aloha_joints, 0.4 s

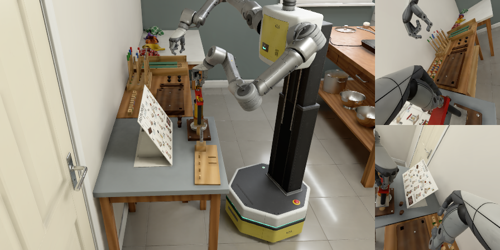R joints -3 106 -11 133 75 -34 26, 496 -422 372, 0 0 -100, 91 42 0, 20, tips 16 26 122, 17 76 123, 7 47 80, -11 43 71. L joints 54 15 -71 118 31 -76 41, 454 -177 262, 4 -1 -100, -47 88 -3, 0, tips 17 -44 134, 19 -59 135, 7 -48 68, -11 -47 60. Torso joints 853. Base. Camera 1132 1392 1007, -31 -80 -51, -93 36 0
[0.936, 0.263, -1.247, 2.056, 0.538, -1.330, 0.721, 0.00, 0.017, -0.044, 0.134, 0.019, -0.059, 0.135, 0.007, -0.048, 0.068, -0.011, -0.047, 0.060, -0.059, 1.841, -0.188, 2.315, 1.317, -0.601, 0.462, 0.19, 0.016, 0.026, 0.122, 0.017, 0.076, 0.123, 0.007, 0.047, 0.080, -0.011, 0.043, 0.071, 0.853, 0.000, 0.000, 0.000]

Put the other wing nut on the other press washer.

[1.011, 0.344, -1.252, 2.040, 0.796, -1.126, 0.412, 0.00, 0.019, -0.060, 0.128, 0.020, -0.044, 0.128, 0.007, -0.048, 0.068, -0.011, -0.047, 0.060, -0.058, 1.840, -0.189, 2.315, 1.314, -0.603, 0.463, 0.19, 0.015, 0.025, 0.122, 0.017, 0.076, 0.123, 0.007, 0.047, 0.080, -0.011, 0.043, 0.071, 0.854, 0.000, 0.000, 0.000]
